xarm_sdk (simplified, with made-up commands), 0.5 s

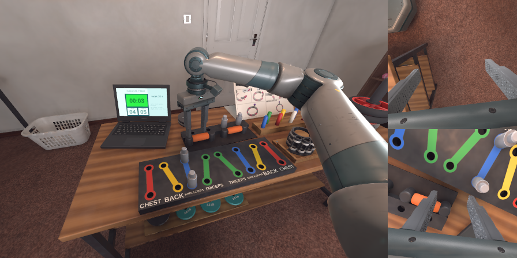R 596 -158 140, 0 0 -100, -31 95 0, 60. L 401 570 223, 0 0 -100, 0 100 0, 128. Base. Head -15 36. Camera 138 -22 500, 78 -22 -59, -27 -96 0
right.set_servo_cartesian([596.5, -158.4, 140.3, 179.8, 0.0, -162.0])
right.set_gripper_position(397)
left.set_servo_cartesian([401.0, 570.4, 223.5, -179.8, -0.1, -180.0])
left.set_gripper_position(850)
base.move(0.0, 0.0, 0.0)
head.move(-15.5, 36.1)

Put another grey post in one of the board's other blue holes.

right.set_servo_cartesian([678.0, -273.5, 139.4, 180.1, 0.0, -170.2])
left.set_servo_cartesian([400.9, 570.8, 223.3, -179.9, -0.1, -180.0])
base.move(0.0, -0.2, 0.0)
